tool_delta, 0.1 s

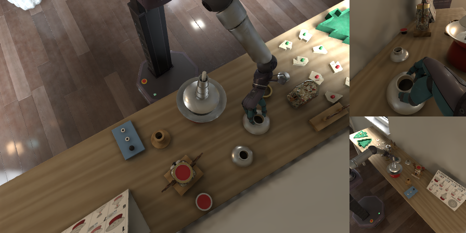R 308 892 291, 36 74 -57, -84 0 -54, 28, tips 15 16 124, 15 75 125, 6 44 70, -10 40 62, -21 39 56. Base. Camera 1776, -6 94 33, 100 7 0

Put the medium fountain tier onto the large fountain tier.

R517501481500500500485t502522495i503477494m500500497r500500497l501500498
